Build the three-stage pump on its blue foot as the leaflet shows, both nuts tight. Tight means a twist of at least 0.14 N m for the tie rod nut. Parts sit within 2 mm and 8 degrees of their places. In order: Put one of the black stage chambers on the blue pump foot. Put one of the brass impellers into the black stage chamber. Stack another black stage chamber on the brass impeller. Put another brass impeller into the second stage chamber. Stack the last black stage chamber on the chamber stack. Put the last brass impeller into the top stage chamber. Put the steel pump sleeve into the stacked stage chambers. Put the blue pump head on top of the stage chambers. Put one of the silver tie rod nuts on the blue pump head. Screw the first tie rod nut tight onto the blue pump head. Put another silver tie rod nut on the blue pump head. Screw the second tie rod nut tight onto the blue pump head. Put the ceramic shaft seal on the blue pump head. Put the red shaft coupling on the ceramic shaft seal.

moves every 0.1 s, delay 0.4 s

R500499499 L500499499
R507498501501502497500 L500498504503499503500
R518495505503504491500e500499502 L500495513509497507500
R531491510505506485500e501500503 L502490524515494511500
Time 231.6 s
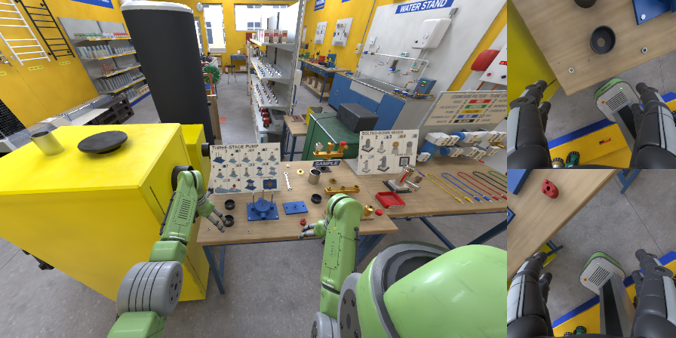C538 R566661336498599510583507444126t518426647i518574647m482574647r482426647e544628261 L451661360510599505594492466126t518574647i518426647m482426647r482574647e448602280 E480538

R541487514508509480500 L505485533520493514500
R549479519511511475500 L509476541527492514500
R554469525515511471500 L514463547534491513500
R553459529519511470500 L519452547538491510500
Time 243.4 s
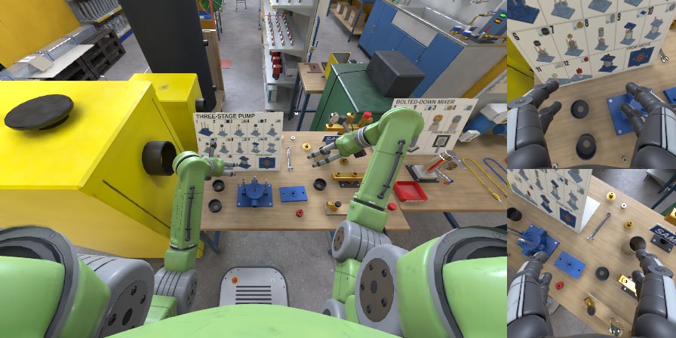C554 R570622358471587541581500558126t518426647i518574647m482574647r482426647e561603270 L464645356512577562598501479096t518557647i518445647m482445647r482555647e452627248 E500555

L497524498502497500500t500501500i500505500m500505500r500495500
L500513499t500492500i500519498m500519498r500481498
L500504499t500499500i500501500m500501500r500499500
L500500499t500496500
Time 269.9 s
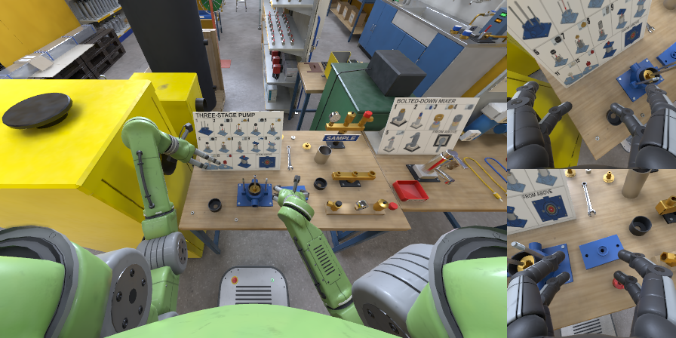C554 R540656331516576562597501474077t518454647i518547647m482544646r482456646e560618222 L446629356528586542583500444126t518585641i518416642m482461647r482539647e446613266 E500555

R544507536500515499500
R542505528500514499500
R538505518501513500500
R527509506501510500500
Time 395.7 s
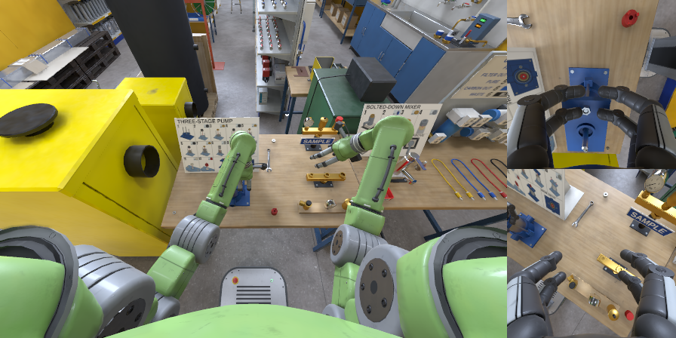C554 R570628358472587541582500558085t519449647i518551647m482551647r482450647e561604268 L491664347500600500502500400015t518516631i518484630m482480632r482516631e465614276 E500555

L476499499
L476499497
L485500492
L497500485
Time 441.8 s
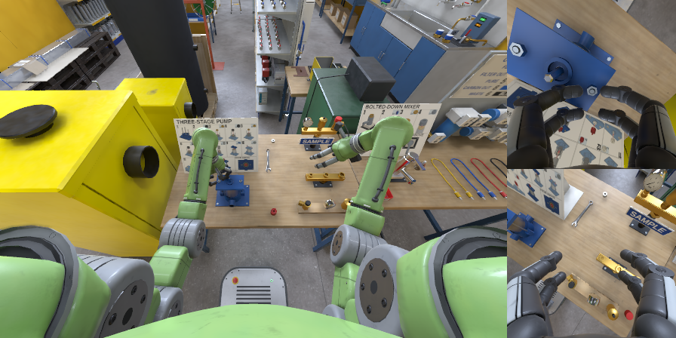C554 R570628358471587541582500558085t519449647i518551647m482551647r482450647e560604267 L458665353500600500416500446021t519518631i518481630m482482630r482518630e453619278 E500555

L499500492500454500500e500496494
L500500492500454500500e500498494
L501500492500454500500
L502499492500453500500
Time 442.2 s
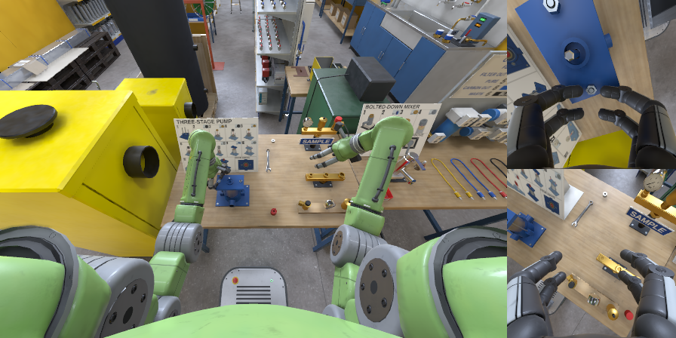C554 R570628358471587541582500558085t519449647i518551647m482551647r482450647e560604267 L456665350500600500469500405021t519518631i518481630m482482630r482518630e453617274 E500555

L503499492500453500500
L503500493500454500500
L504501495500457500500
L503500497500473500500
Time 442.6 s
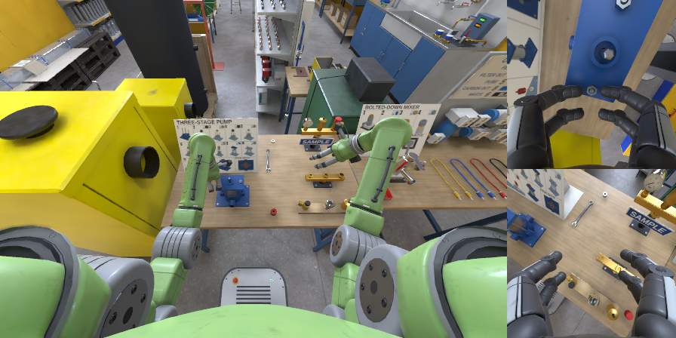C554 R570629358471587541582500558085t519449647i518551647m482551647r482450647e560605267 L457666347500600500537500407021t519518631i518481630m482482630r482518630e453616271 E500555

hold
hold
hold
L499499499500500500500t500495500i500505500m500505500r500496500
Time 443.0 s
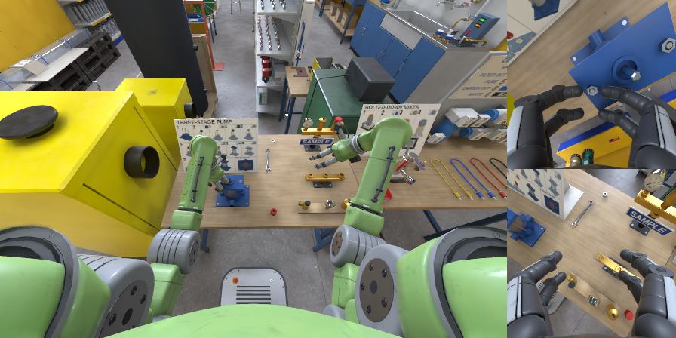C554 R570629358471587541582500558085t519449647i518551647m482551647r482450647e560605268 L458666345499600500586500448021t519518631i518481630m482482630r482518630e453612269 E500555

hold
Lm500505500r500496500
L500500499t499500500i500505500m500505500r500495500
Lt500502500i500505500m500505500
Li500505500m500505500r500496500
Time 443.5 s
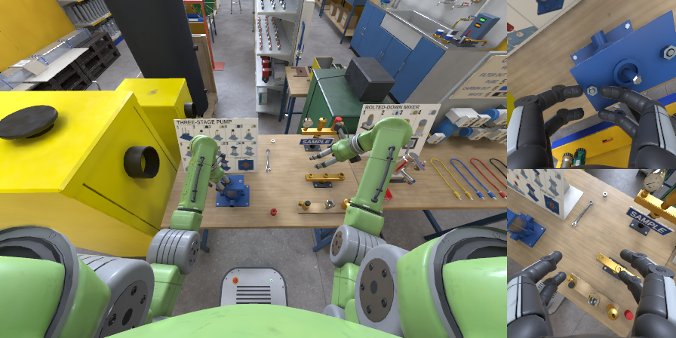C554 R570629358471587541582500558085t519449647i518551647m482551647r482450647e560605267 L458666345500600500587500451019t519517630i518482630m482483631r482518630e453612268 E500555

Li500499500m500505500r500495500
Lm500505500
Lm500504500r500495500
Lt500499500i500501500m500501500r500499500
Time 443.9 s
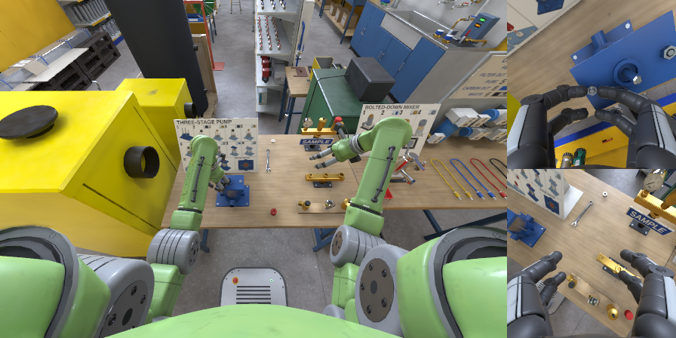C554 R570629358471587541582500558085t519449647i518551647m482551647r482450647e560605267 L458666345499600500587500451011t518515630i518487631m482489631r482512630e453612268 E500555

Lt500493497i500510495m500508494r500492495
Lt500487493i500519489m500516488r500484489
Lt500484491i500523485m500521483r500479484
L500499499t500486491
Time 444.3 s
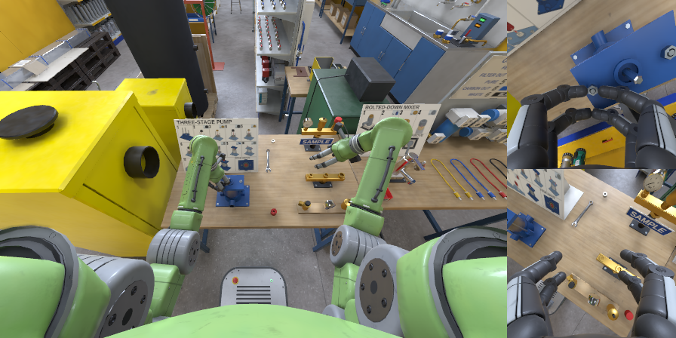C554 R570629358471587541582500558085t519449647i518551647m482551647r482450647e560605267 L458666345500600500587500451013t519516630i518487631m482494631r482508631e453612268 E500555

Lt500485491i500523484m500521485
Lr500480486
hold
hold
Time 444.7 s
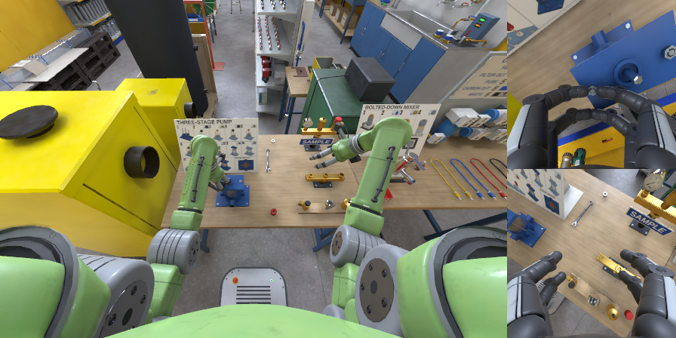C554 R570629358471587541582500558085t519449647i518551647m482551647r482450647e560605267 L458666345500600500587500451008t519513630i518489630m482495629r482506629e453612268 E500555

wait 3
L500500500
hold
hold
L498500501500516500500
L496500503500531500500
L496500504500537500500e499508506
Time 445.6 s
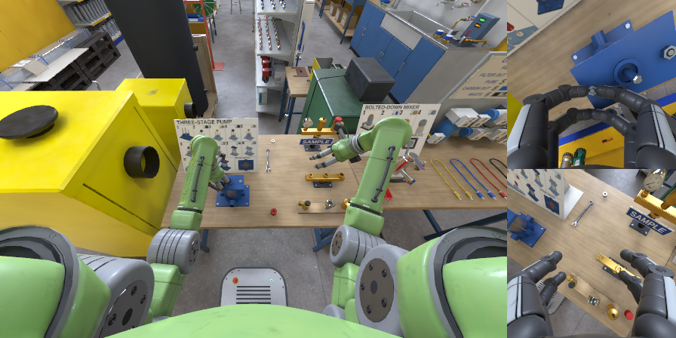C554 R570629358471587541582500558085t519449647i518551647m482551647r482450647e560605268 L458666345500600500587500451008t519512630i518488631m482496630r482506629e453612269 E500555

Re501502502 L497500504500538500500e500509506
Re500499501 L498500504500538500500e500508506
L498500505500538500500e500505507
Re500500501 L499500505500538500500e500506507
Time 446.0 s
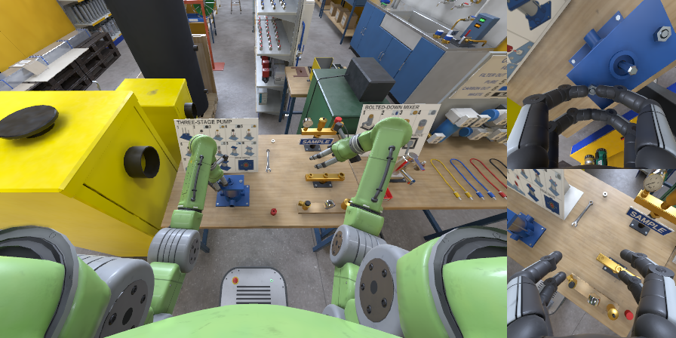C554 R570629358471587541582500558085t519449647i518551647m482551647r482450647e560604268 L457666346500600500570500428008t519512630i518488631m482496630r482506629e453612269 E500555

L500500505500538500500
L500501504500538500500
L500501504500537500500
L500501504500537501500
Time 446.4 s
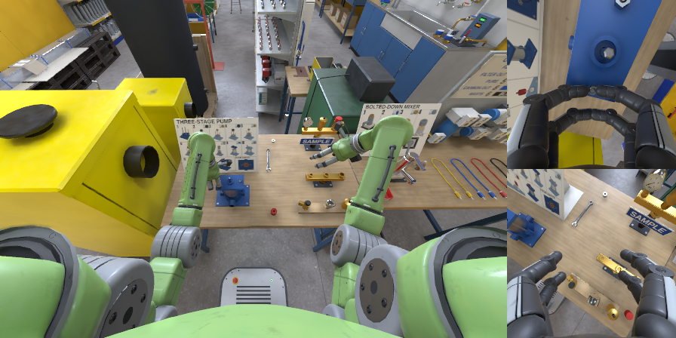C554 R570628358471587541582500558085t519449647i518551647m482551647r482450647e560604268 L456665348500600500527500404008t519513630i518488631m482496630r482506629e453615272 E500555

L500500503500535501500
L500500502500522500500
L499501500500508500500
hold
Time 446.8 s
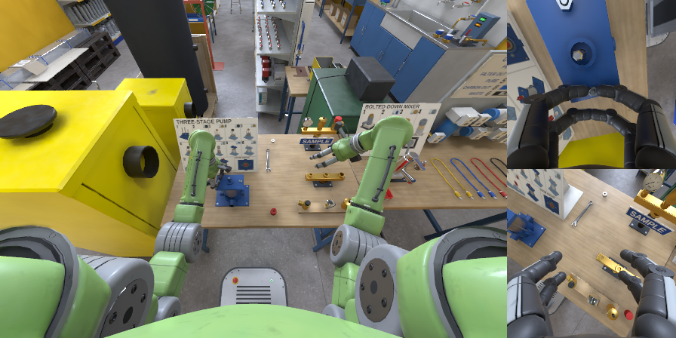C554 R570628358471587541582500558085t519449647i518551647m482551647r482450647e559604268 L457665351500600500465500406008t520513631i518489631m482496630r482506629e452617275 E500555

hold
Lt499489493i501519488m500516489r500484490
Lt500496498i500507497m500506497r500494497
Lt500501500i500499500m500500501r500500501
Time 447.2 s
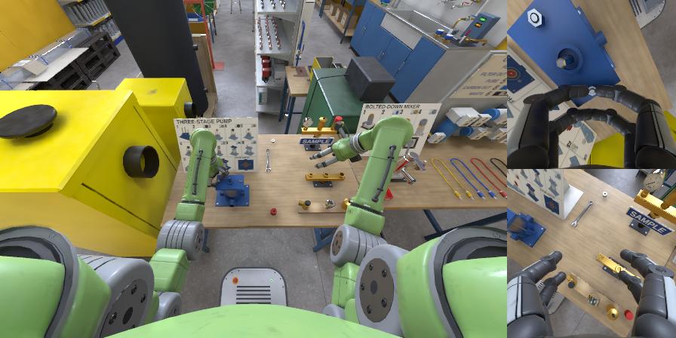C554 R570628358471587541582500558085t519449647i518551647m482551647r482450647e560604268 L457665352500600500441500419007t520512630i518489631m482496630r482506629e453618276 E500555

Lt500502500m500499500r500501500
Lt500503500i500498500m500499499r500502499
Lt500503500i500497500m500498499r500502499
Lt500505500i500494500m500493499r500507499
Lt500505500i500492500m500489500r500509500
L500499499t499504500i500492500m500490500r500508501
L500499499i500493500m500493501r500505501
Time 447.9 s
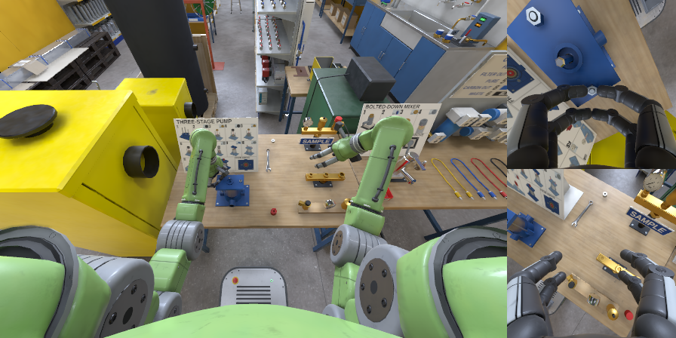C554 R570628358471587541582500558085t519449647i518551647m482551647r482450647e560604268 L457665352500600500442500419011t519514630i518487631m482494630r482508630e453618276 E500555

Lt499499500i500499500r500503501
Li500503500
hold
hold
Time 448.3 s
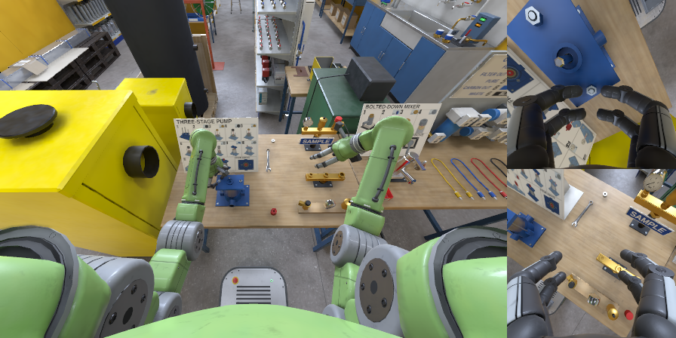C554 R570628358471587541582500558085t519449647i518551647m482551647r482450647e560604268 L457665352500600500442500419024t519520630i518479631m482484630r482516630e453618276 E500555

hold
hold
L498499496500481500500
L497499493500463499500
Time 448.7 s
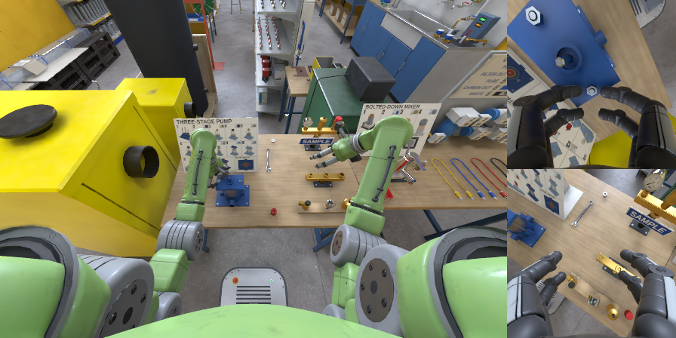C554 R570628358471587541582500558085t519449647i518551647m482551647r482450647e560604267 L457665351500600500442500419021t518518630i518481630m482482631r482518631e453618276 E500555

L498499492501456499500e499497493
L499499492500455500500e500499494
L500499492500455500500
L501500492500455500500
L502500493500456500500
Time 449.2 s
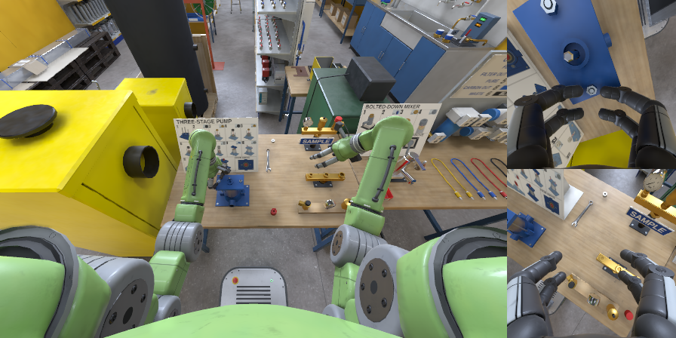C554 R570628358471587541582500558085t519449647i518551647m482551647r482450647e560604267 L456665350500600500466500406021t518518630i518481630m482482631r482518631e453616274 E500555

L503499493500456500500
L504500493500455500500
L505500495500458500500
L503500497500474500500
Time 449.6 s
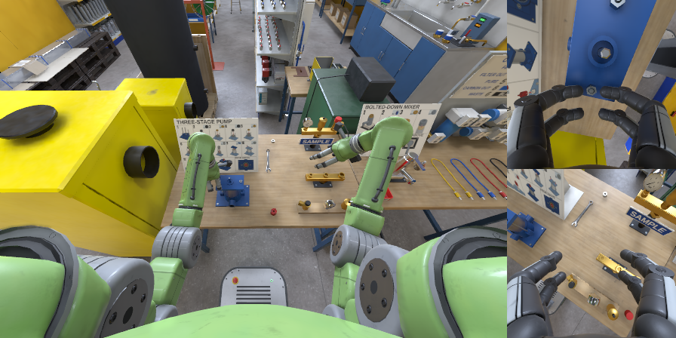C554 R570629358471587541582500558085t519449647i518551647m482551647r482450647e560604268 L456665348500600500524500403021t518518630i518481630m482482631r482518631e453615271 E500555

L501500498500491500500
hold
hold
Lt500498500i500503500m500503500r500497500
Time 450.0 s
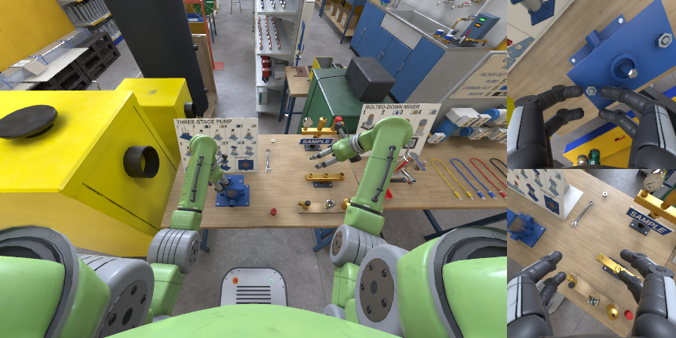C554 R570629358471587541582500558085t519449647i518551647m482551647r482450647e560604268 L458665345500600500583500445021t518518630i518481630m482482631r482518631e453612268 E500555

Lt500495500i500505500m500505500r500495500
hold
Lt500496500i500505500m500505500r500495500
Lt500497500i500505500m500505500r500495500
Lt500502500i500499500m500505500r500495500
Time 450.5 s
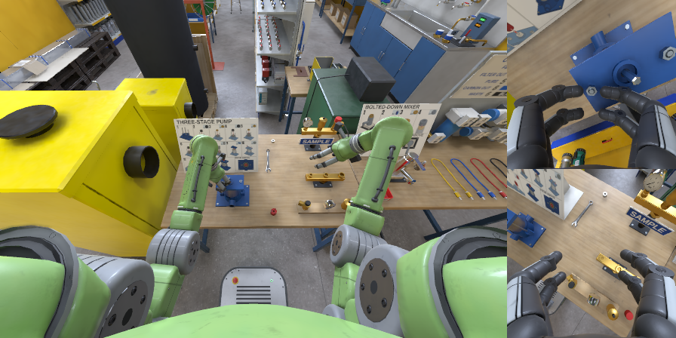C554 R570629358471587541582500558085t519449647i518551647m482551647r482450647e560604267 L459665345500600500587500451020t518518630i518482630m482482631r482518631e453611268 E500555

Li500499500m500505500r500495500
Lm500505500r500495500
Lm500505500r500495500
Lt500496498i500506497m500504497r500496497
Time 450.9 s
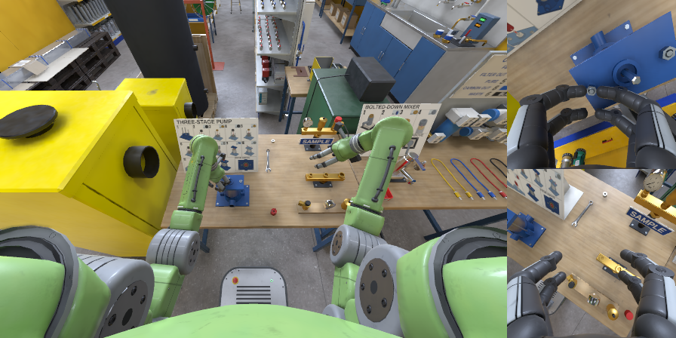C554 R570629358471587541582500558085t519449647i518551647m482551647r482450647e560604268 L459665345500600500587500451011t518513631i518486631m482488631r482512631e453611268 E500555

Lt500490495i500514492m500511491r500489491
Lt500485492i500521486m500518485r500482485
Lt500487492i500521485m500519485r500481485
Lt500486491i500523485m500520485r500480485
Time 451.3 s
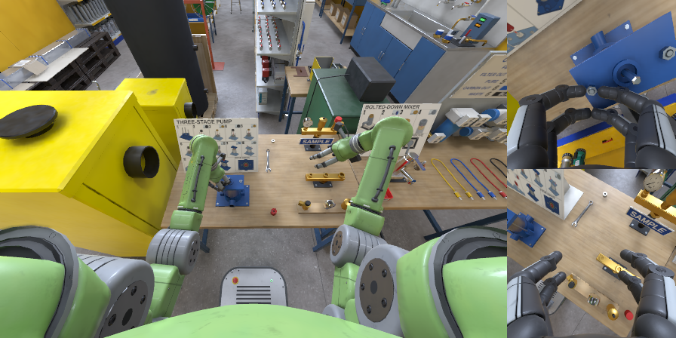C554 R570629358471587541582500558085t519449647i518551647m482551647r482450647e560604268 L459665345500600500587500451014t518516630i518485631m482493631r482507631e453611268 E500555

Lt500486492
Lr500481487
Lm500519486
hold
hold
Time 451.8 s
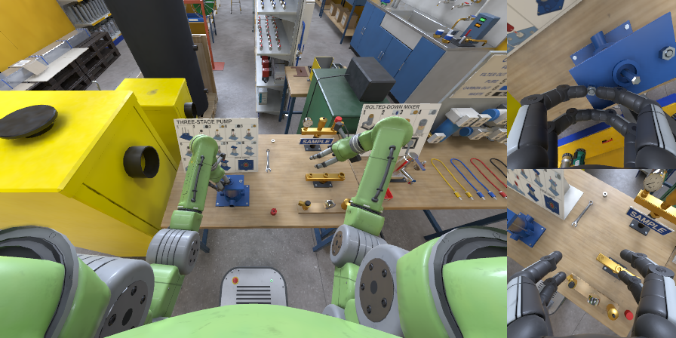C554 R570629358471587541582500558085t519449647i518551647m482551647r482450647e560604268 L459665345500600500587500451009t518512629i518487630m482495628r482505628e453611268 E500555

L497500500500516500500
L495500502500531500500
L495500503500537500500
Re500500501 L496501503500537500500e499509506
L497501504500537500500e500509507
Re500501501 L498501504500537500500e500508507
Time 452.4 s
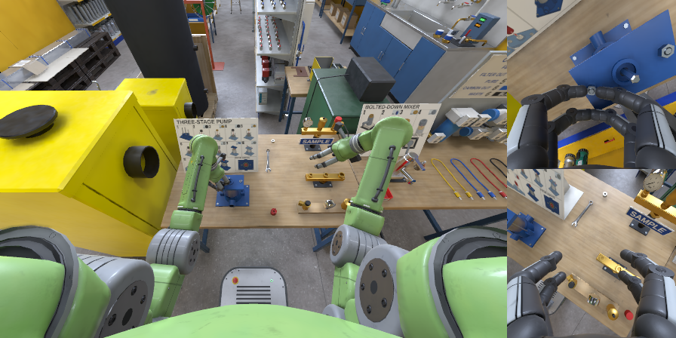C554 R570629358471587541582500558085t519449647i518551647m482551647r482450647e560604268 L458665345500600500583500444009t518512630i518487631m482495629r482505628e453611268 E500555

L498501505500537501500
L499501505500538501500
L500501504500538500500
L500501504500535500500t501485490
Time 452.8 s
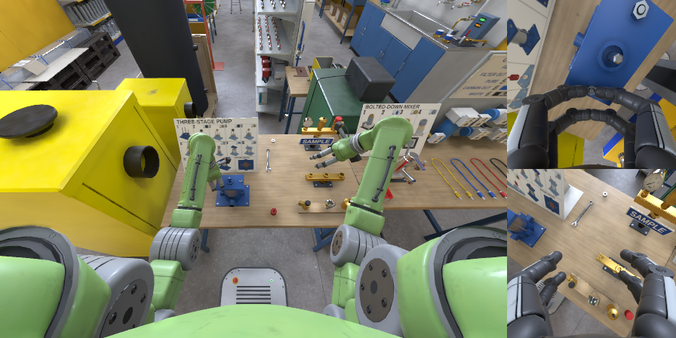C554 R570628358471587541582500558085t519449647i518551647m482551647r482450647e560604268 L457664347500600501541500409007t518511630i518488630m482495629r482505628e453614271 E500555

L499502502500522501500
hold
L499502499500502500500
hold
